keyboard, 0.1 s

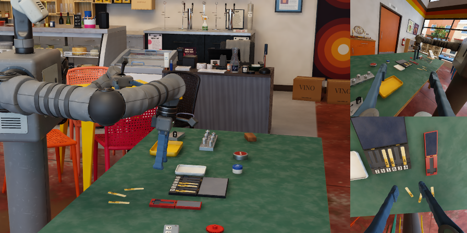R -46 549 1599, -13 99 2, -15 0 -99, 60. L -186 414 2185, 42 7 -90, -90 -5 -42, 124. Camera 659, 0 24 97, 100 0 0

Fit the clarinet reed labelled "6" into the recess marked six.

R> a15 r10 s10 l4
